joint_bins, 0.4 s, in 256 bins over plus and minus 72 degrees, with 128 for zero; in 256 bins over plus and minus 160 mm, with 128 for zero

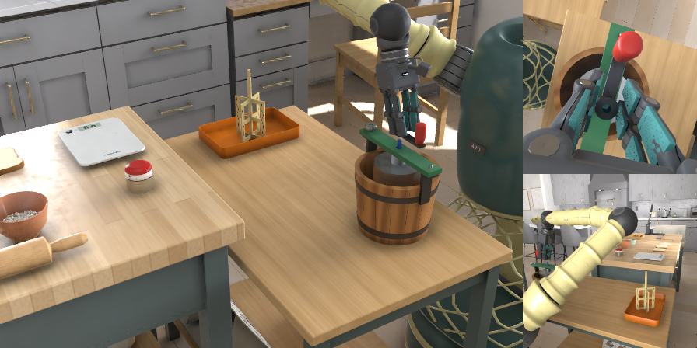R joints 129 31 83 115 128 70 -8, 540 88 280, 1 32 -95, 100 -3 0, 27. Torso joints 405. Camera 1530 1201 1010, -42 -76 -50, -87 50 -2

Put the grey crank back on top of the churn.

127 128 127 130 126 126 129 41 128
